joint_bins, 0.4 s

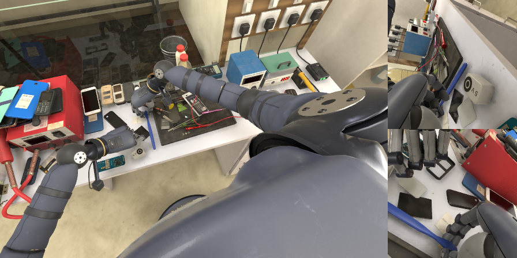R joints 34 26 -41 76 69 -62 -52, 554 -111 17, 3 3 -100, 30 95 3, 8, tips 15 35 124, 24 58 125, 6 58 125, -10 43 56, -22 41 51. L joints 24 26 -50 98 61 -49 -77, 469 -4 31, 47 -21 -86, 28 96 -8, 30, tips 16 -16 107, 16 -78 108, 6 -43 74, -10 -40 66, -21 -39 60. Torso joints 730. Base. Head -35 62. Camera 102 -37 662, 38 -27 -89, -58 -82 0

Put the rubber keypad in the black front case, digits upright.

128 128 128 128 128 128 128 0 128 128 128 128 128 128 128 128 128 128 128 128 128 128 128 136 125 118 123 129 127 103 80 128 128 128 128 128 128 128 128 128 128 128 128 128 128 128 128 128 128 128 128 128
